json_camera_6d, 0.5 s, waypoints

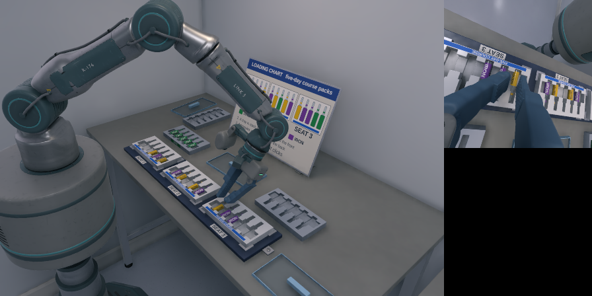R 4 134 1027, -52 79 32, -59 -60 54, 16. Base. Camera 718, -1 -86 -52
{"arm": {"position": [0.004, 0.134, 1.027], "rotation": [-0.623, -0.092, -0.776, -0.586, -0.602, 0.542], "gripper": 0.016}, "base": [0.000, 0.000, 0.000]}

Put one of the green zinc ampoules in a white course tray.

{"arm": {"position": [-0.062, 0.032, 1.196], "rotation": [-0.608, -0.080, -0.790, -0.587, -0.625, 0.515], "gripper": 0.012}, "base": [0.000, 0.000, 0.000]}
